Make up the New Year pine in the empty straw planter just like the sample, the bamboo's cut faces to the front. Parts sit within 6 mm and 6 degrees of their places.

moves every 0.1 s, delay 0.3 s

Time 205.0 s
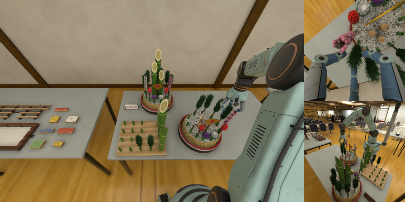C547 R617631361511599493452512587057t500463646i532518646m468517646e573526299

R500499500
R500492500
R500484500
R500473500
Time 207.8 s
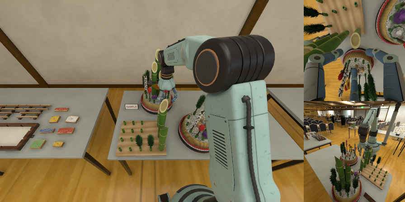C547 R520626373505599486566507575063t500460646i535520646m466520646e537528305

hold
hold
hold
R501506500t500505500i496498500m504498500
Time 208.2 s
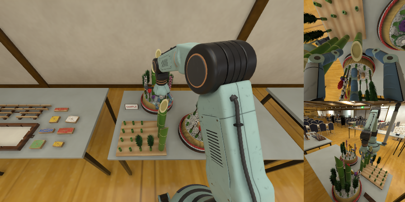C547 R516633373505599486566507575063t500460646i535520646m466520646e534531307

R501515499
R501525499t500505500i496498500m504498500
R500533500t500505500i496498500m504498500
R500537500t500505500i496498500m504498500
R500536500t500505500i496498500m504498500
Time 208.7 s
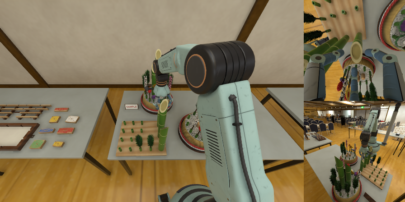C547 R516638373505599486566507575056t500464646i532518646m469518646e534533310

R500528500t500505500i496498500m504498500
R500518500t500504500i496498500m503498500
R500509500t500504500i496498500m503498500
Rt500505500i496498500m503498500
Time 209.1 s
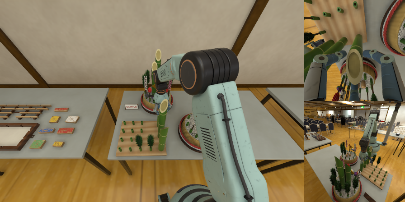C547 R516652373505599486566507575047t500470646i528516646m472516646e532538314

Rt500499500i501500500m501499500
Rt500505498i493496498m506496498
Rt500511495i486492494m514492494
Rt500514495i483491493m516491493
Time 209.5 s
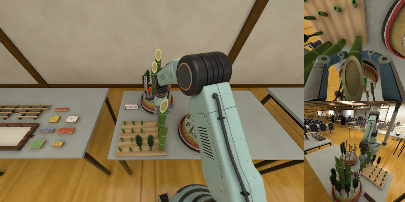C547 R516656373505599486566507575039t500474647i525514647m475515647e532541316

R500498500t500510497i487493495m512493495
R500492500
R500484500i488492495
R500477500t500509496
R502473500
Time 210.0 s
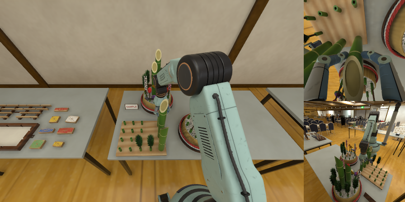C547 R516656373505599486566507575036t500475646i523514646m477514646e532541316

R507470501t500510495i486492494m513492494
R514471501500499500500t500512495i485491493m515491493
R526471503500495500500t500513495i483490492m517490492
R538471503500491500500t500514494i482489491
